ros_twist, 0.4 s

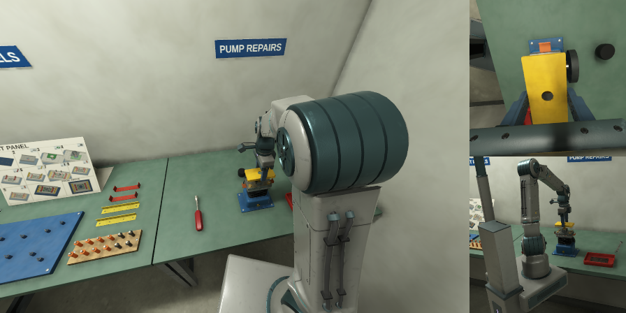R 459 140 219, 0 -1 -100, 93 37 -1, 58. Base. Head 11 43. Camera 5 166 724, 72 14 -68, 19 -98 0

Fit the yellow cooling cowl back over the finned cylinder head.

twist: {linear: {x: 0.000, y: -0.001, z: -0.006}, angular: {x: 0.00, y: 0.00, z: 0.00}}
gripper: {position: 0.053}
cmd_vel: {linear: {x: 0.000, y: 0.000}, angular: {z: 0.000}}
head: {pan: 0.00, tilt: 0.00}
